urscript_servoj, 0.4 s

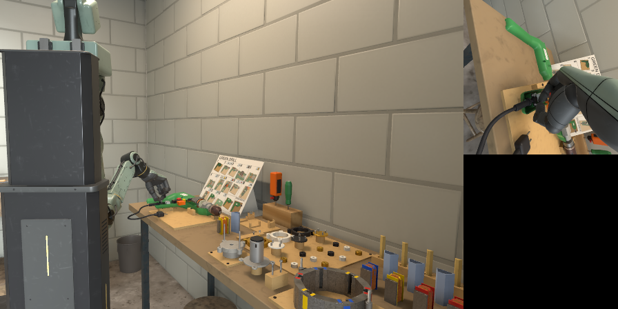R joints 10 5 123 -29 -90 -5, 531 -192 63, -13 -41 -90, 91 -40 5, 0, tips 22 43 129, 25 64 131, 8 53 83, -13 49 73. Torso joints 644. Base. Camera -1029 -437 431, 99 -6 -9, -6 -100 1
servoj([0.1759, 0.0938, 2.1454, -0.5048, -1.5761, -0.0811])
rq_move(255)
set_thumb([0.022, 0.043, 0.129])
set_index([0.025, 0.064, 0.131])
set_middle([0.008, 0.053, 0.083])
set_ring([-0.013, 0.049, 0.073])
set_torso([0.644])
set_base([0.000, 0.000, 0.0000])

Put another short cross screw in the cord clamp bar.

servoj([0.1764, 0.0895, 2.1410, -0.5041, -1.5675, -0.0770])
set_thumb([0.022, 0.046, 0.128])
set_index([0.026, 0.061, 0.130])
set_middle([0.008, 0.052, 0.083])
set_ring([-0.013, 0.049, 0.074])
set_base([0.000, 0.000, 0.0002])
